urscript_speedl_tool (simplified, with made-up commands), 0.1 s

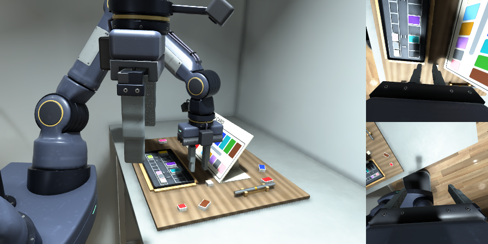R -47 118 317, 0 100 0, 1 0 -100, 110. L 54 338 654, 0 100 0, 94 0 35, 27. Base. Camera 406, 1 31 95, 100 -4 0

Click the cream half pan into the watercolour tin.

right: speedl(in_tool([0.000, 0.000, 0.000, 0.00, 0.00, 0.00]), a=5)
right: rq_move(0)
left: speedl(in_tool([-0.040, 0.074, 0.043, 0.00, 0.00, 0.00]), a=5)
left: rq_move(192)
set_base([0.000, 0.000, 0.00])
